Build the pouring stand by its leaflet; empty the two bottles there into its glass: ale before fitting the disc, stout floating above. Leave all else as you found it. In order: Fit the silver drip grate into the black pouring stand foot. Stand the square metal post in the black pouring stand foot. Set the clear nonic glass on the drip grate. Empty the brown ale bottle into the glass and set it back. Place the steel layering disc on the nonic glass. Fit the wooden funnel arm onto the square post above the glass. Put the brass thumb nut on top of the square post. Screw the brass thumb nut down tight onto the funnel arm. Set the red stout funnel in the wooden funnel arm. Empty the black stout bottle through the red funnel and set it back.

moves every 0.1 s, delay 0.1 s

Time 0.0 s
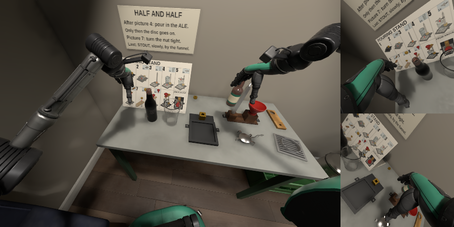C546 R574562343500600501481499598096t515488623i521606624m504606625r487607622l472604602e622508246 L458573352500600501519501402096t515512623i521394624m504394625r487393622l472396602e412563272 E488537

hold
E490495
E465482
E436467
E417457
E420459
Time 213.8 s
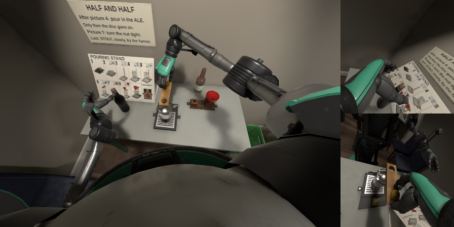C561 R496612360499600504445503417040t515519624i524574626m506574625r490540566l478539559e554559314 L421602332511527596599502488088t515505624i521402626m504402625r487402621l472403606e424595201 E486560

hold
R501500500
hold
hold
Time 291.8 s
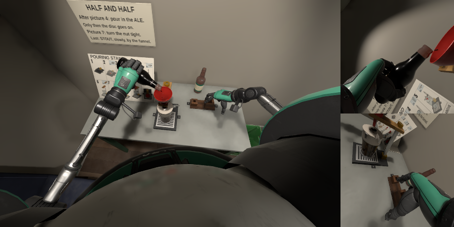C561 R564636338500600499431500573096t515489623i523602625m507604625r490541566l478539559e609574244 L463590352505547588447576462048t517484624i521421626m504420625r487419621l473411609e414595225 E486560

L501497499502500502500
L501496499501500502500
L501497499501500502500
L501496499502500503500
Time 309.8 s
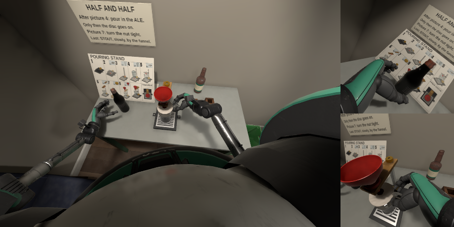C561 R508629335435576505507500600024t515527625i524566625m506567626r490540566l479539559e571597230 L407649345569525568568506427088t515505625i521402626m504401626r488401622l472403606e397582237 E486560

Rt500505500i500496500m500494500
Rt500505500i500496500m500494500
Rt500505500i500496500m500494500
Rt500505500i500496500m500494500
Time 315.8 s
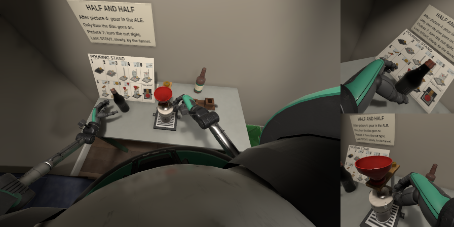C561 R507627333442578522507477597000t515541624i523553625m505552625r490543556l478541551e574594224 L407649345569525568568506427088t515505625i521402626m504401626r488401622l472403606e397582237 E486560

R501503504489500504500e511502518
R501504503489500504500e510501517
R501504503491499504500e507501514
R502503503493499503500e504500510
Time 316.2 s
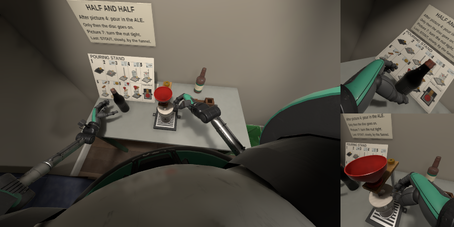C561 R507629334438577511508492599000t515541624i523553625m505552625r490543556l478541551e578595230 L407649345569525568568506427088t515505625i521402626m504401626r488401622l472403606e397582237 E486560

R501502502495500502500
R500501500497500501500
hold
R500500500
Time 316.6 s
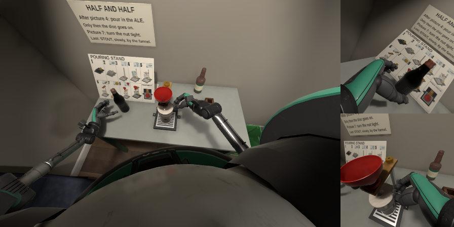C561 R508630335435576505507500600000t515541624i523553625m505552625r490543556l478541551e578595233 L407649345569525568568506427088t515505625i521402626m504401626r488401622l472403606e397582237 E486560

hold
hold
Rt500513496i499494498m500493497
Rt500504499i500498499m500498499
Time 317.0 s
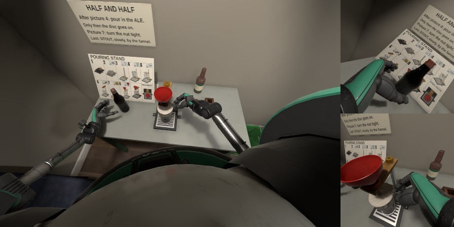C561 R508630335435576505507500600000t515541624i523553625m505552625r490543556l478541551e579595233 L407649345569525568568506427088t515505625i521402626m504401626r488401622l472403606e397582237 E486560

Rt500499500i500501500m500501500
Ri500502500m500501500
Rt500499500i500502500m500502500
Rt500498500i500503500m500502500
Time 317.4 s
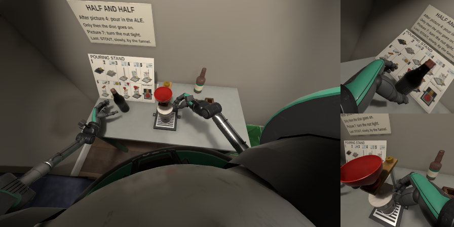C561 R508630335435576505507500600000t515539625i524555625m505554626r490543556l478541551e579595233 L407649345569525568568506427088t515505625i521402626m504401626r488401622l472403606e397582237 E486560

Rt500494499i500506500m500506499r500499501l500499501
Rt500490500i500510501m500510500r500499502l500499504
Ri500507501r500498506l500499503
Ri500504500m501505500r500499504l501499506
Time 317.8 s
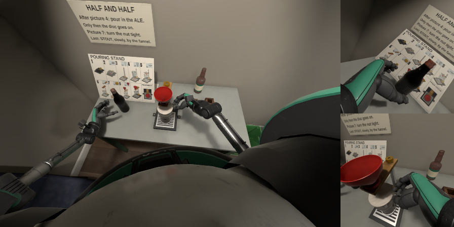C561 R508630335435576505507500600013t514533624i524561625m505560625r490542557l478541553e579595233 L407649345569525568568506427088t515505625i521402626m504401626r488401622l472403606e397582237 E486560

Rr500499507
Rr500499505
Rr500499503
R501499500r500500501l500500501
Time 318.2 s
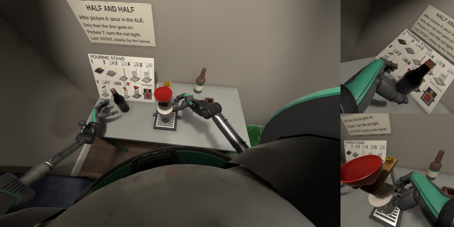C561 R508630335435576505507500600022t514528625i524565625m506565625r490540565l479540559e579595233 L407649345569525568568506427088t515505625i521402626m504401626r488401622l472403606e397582237 E486560

R502498500
R507492500
R513485499
R524478499499500497500
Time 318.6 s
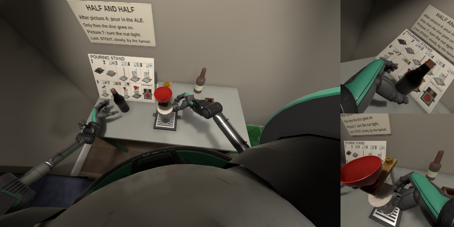C561 R509628335435576505507500600022t514528625i524565625m506565625r490540566l479539559e580595233 L407649345569525568568506427088t515505625i521402626m504401626r488401622l472403606e397582237 E486560

R533476499499500494500
R539480500499500490500
R540489500499500486500
R542500502499500483500
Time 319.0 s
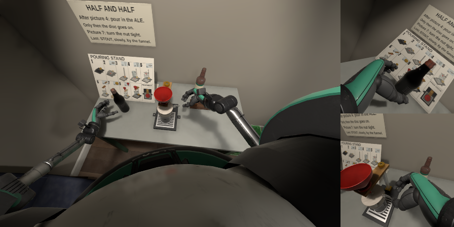C561 R521620335441581504507500600022t514528625i524565625m506565625r490540566l479540559e588590233 L407649345569525568568506427088t515505625i521402626m504401626r488401622l472403606e397582237 E486560

R543508503499500482500
R543515504499500482500
R542519505499500482500
R542523505499500481500
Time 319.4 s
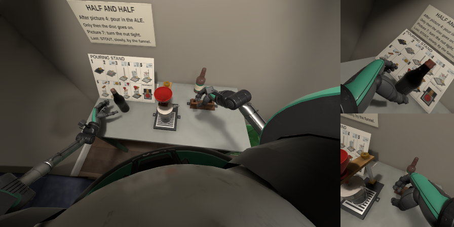C561 R539622335462592503507500600022t514528625i524565625m506565625r490540566l479540559e596586234 L407649345569525568568506427088t515505625i521402626m504401626r488401622l472403606e397582237 E486560

R539524505499500481500e512492506
R536523505499500482500e510494507
R532520504499500484500
R523514503499500488500
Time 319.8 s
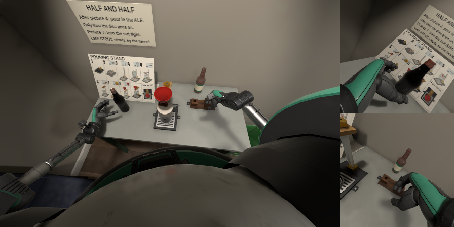C561 R556632337487599501508500600022t514528625i524565625m506565625r490540566l479540559e600582236 L407649345569525568568506427088t515505625i521402626m504401626r488401622l472403606e397582237 E486560

R514508502499500492500
R506503501500500496500
R502501500
hold
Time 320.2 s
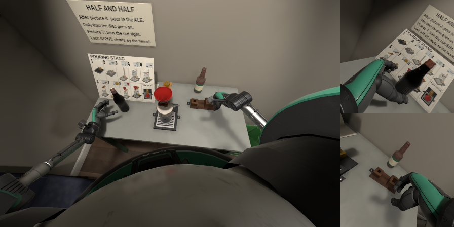C561 R564636338499600500507500600022t514528625i524565625m506565625r490540566l479540559e601582237 L407649345569525568568506427088t515505625i521402626m504401626r488401622l472403606e397582237 E486560

hold
hold
hold
hold
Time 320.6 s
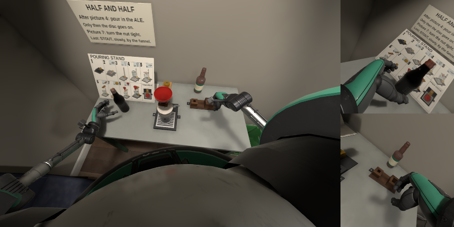C561 R564636338500600500507500600022t514528625i524565625m506565625r490540566l479540559e601582237 L407649345569525568568506427088t515505625i521402626m504401626r488401622l472403606e397582237 E486560

hold
hold
hold
hold
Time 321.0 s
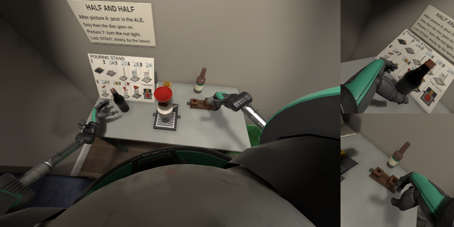C561 R564636338500600500507500600022t514528625i524565625m506565625r490540566l479540559e601582237 L407649345569525568568506427088t515505625i521402626m504401626r488401622l472403606e397582237 E486560

hold
hold
hold
hold
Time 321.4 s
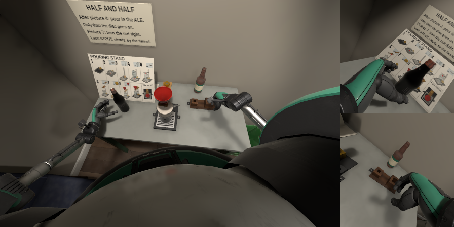C561 R564636338500600500507500600022t514528625i524565625m506565625r490540566l479540559e601582237 L407649345569525568568506427088t515505625i521402626m504401626r488401622l472403606e397582237 E486560

hold
hold
hold
hold
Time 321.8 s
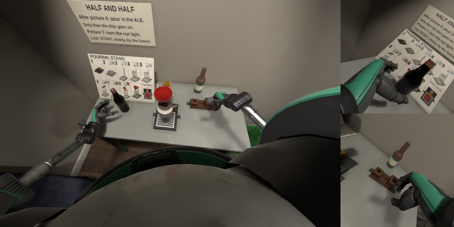C561 R564636338500600500507500600022t514528625i524565625m506565625r490540566l479540559e601582237 L407649345569525568568506427088t515505625i521402626m504401626r488401622l472403606e397582237 E486560

done
